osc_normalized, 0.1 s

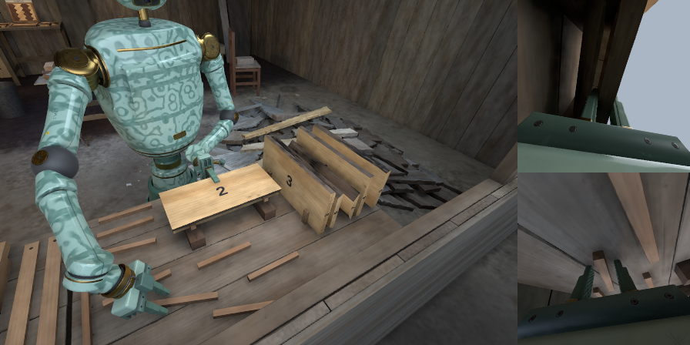R 603 -399 17, 33 40 -85, -77 64 0, 38. L 419 -49 86, 95 -31 0, 0 0 100, 20. Base. Camera 965 -480 671, -50 61 -61, 76 65 3

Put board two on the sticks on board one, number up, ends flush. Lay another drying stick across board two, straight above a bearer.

[0.000, 0.000, 0.000, 0.000, 0.000, 0.000, 0.31, 0.000, 0.000, 0.000, 0.000, 0.000, 0.000, 1.00, 0.000, 0.000, 0.000]
